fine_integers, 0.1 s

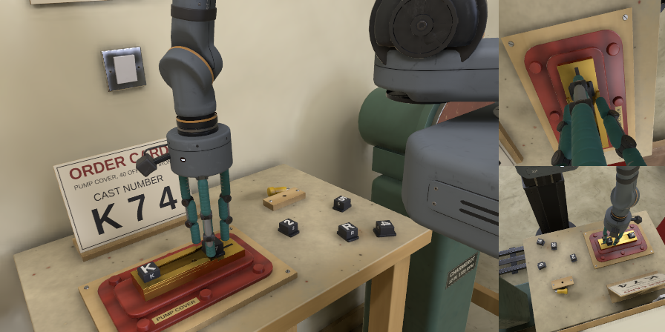R 461 245 934, 0 0 -100, -86 -50 0, 43. Base. Camera -86 520 1318, 77 -51 -38, -58 -82 -6
46140,24481,93354,-27231,15652,19,4327,0,0,0

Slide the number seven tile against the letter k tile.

46169,26453,93054,-27162,15771,19,4327,0,4,1
